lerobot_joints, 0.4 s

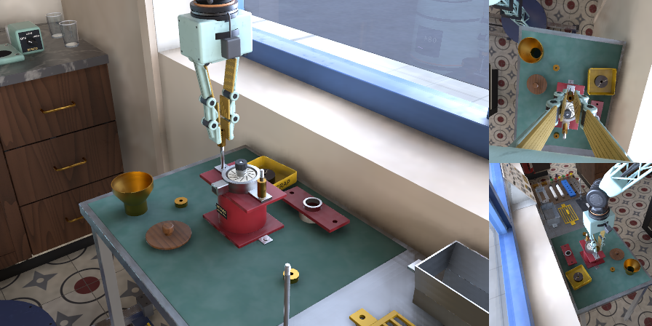R joints 43 35 103 0 42 47, 587 -513 199, 0 0 -100, 100 1 0, 17. Torso joints 163. Base. Camera 68 -1357 677, 49 72 -49, 82 -57 -2
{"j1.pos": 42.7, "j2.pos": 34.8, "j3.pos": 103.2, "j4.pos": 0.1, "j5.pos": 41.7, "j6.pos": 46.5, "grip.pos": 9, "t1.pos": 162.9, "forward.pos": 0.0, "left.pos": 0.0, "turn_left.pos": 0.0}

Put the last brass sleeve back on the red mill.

{"j1.pos": 42.6, "j2.pos": 36.1, "j3.pos": 103.8, "j4.pos": 0.1, "j5.pos": 39.9, "j6.pos": 46.5, "grip.pos": 0, "t1.pos": 162.9, "forward.pos": 0.1, "left.pos": 0.0, "turn_left.pos": 0.0}
